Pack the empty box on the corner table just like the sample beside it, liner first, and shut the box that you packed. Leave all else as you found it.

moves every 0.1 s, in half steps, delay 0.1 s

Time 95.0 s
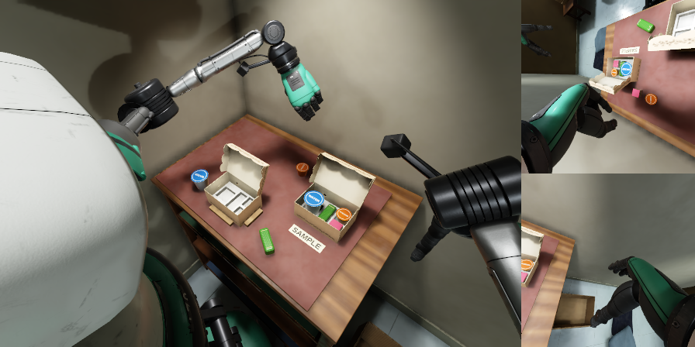C548 R567598300499600500590501544096t515488623i521606624m504606625r487607622l472604602e548579208 L526608405538586535476473593006t515469625i516438626m507457574r490459566l479461560e431584387

L496592510477512498500e525568474
L487594504479510499500e518564473
L482588499479506499500e511556474
L482578496483504500500e505546477
L483560495486502500500e503534483
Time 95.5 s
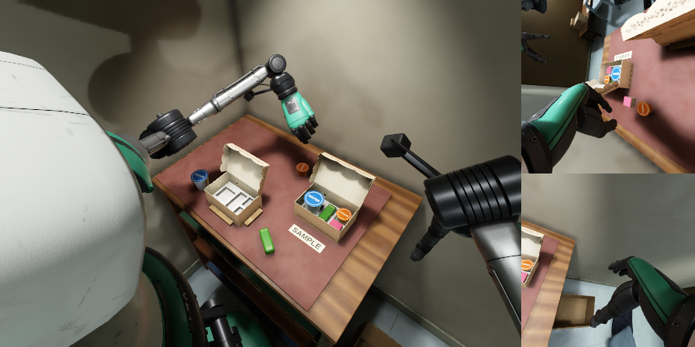C548 R567598300499600500590501544096t515488623i521606624m504606625r487607622l472604602e548579208 L525632406542590513486492599006t515469625i516438626m507457574r490459566l479461560e438601380

L487542496492502500500e501524487
L491520497494500500500
hold
L500500500500500500500
hold
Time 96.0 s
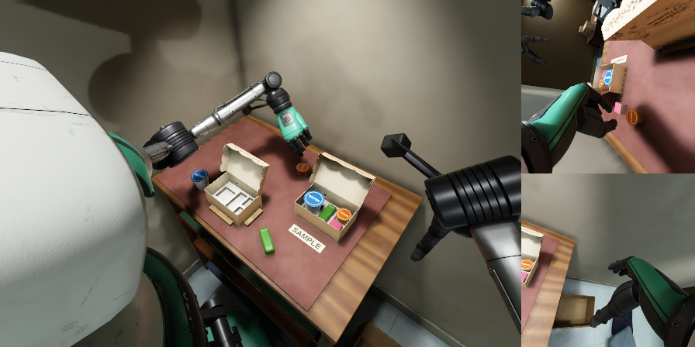C548 R567598300499600500590501544096t515488623i521606624m504606625r487607622l472604602e548579208 L522642405542591505488500599006t515469625i516438626m507457574r490459566l479461560e438607378

hold
L499520499t499503500i499497500
L497540497t499509500i499491500
L497546497t500514500i500486500
L501536499t500515500i500485500
L503522500
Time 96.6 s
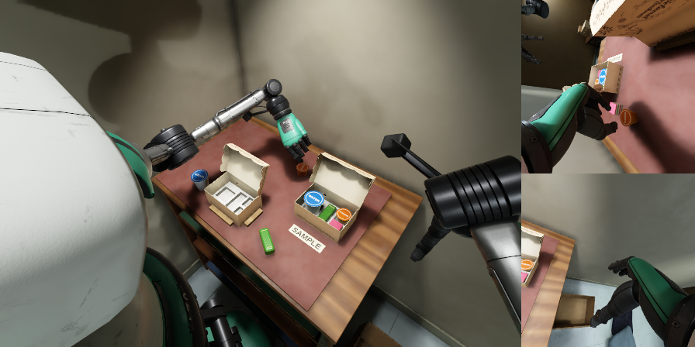C548 R567598300499600500590501544096t515488623i521606624m504606625r487607622l472604602e548579208 L522648405542591505488500599017t515476625i515430626m507457574r490459566l479461560e438608377

L503510500
L500502500
hold
hold
hold
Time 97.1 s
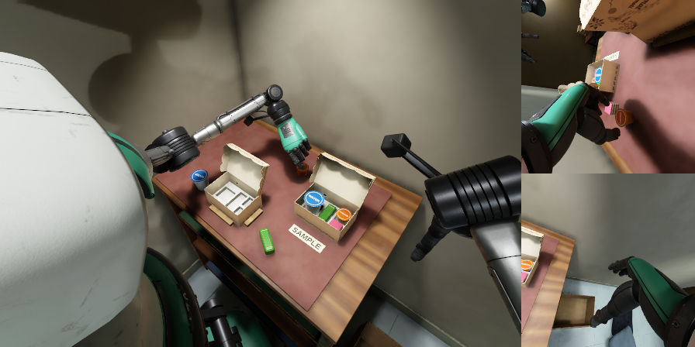C548 R567598300499600500590501544096t515488623i521606624m504606625r487607622l472604602e548579208 L522652405542591505488500599032t515486625i515420626m507457574r490459566l479461560e438609376

hold
L506518500
L511538500501500501500
L513544501
L510534501
L506526500
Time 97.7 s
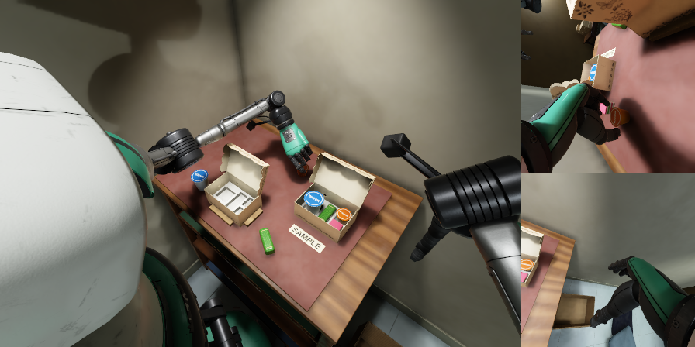C548 R567598300499600500590501544096t515488623i521606624m504606625r487607622l472604602e548579208 L524658405541591505488500599033t515486625i515420626m507457574r490459566l479461560e441610375

L503522500
L500512500
hold
hold
Lt500495500i500503500
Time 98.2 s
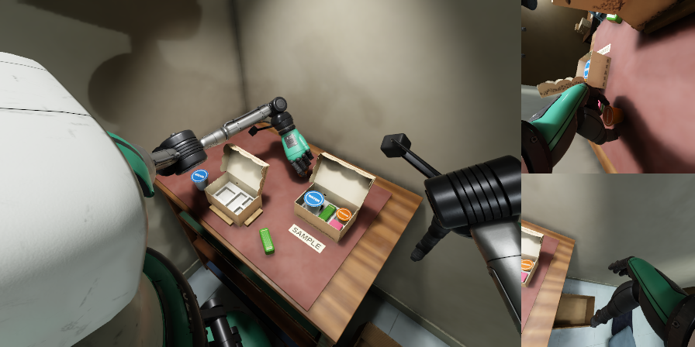C548 R567598300499600500590501544096t515488623i521606624m504606625r487607622l472604602e548579208 L524662405541591506488500599033t515486625i515420626m507457574r490459566l479461560e443611374

Lt500493500i500505500
Li500505500
Lt500495500i500507500
Lt500496500i500507500
Lt500496500i500507500
Lt500499499i500503499
